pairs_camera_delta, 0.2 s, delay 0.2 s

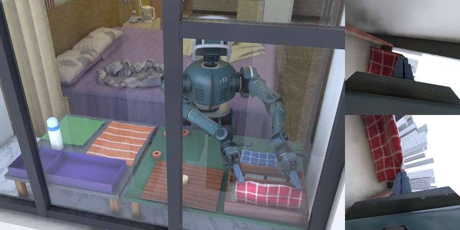R 265 252 1390, 23 79 -57, -11 -56 -82, 2. L 475 273 1347, 18 80 -58, -10 -57 -82, 2. Base. Camera 1053, -1 -86 -51

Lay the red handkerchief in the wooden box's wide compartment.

R: position x=+10 y=+18 z=+50 rotation rx=+16.8 ry=+1.7 rz=-3.8 grip=-2 | L: position x=+10 y=+18 z=+51 rotation rx=+16.6 ry=+1.7 rz=-3.4 grip=-2 | base forward=+0 left=+0 turn_left=+0.0
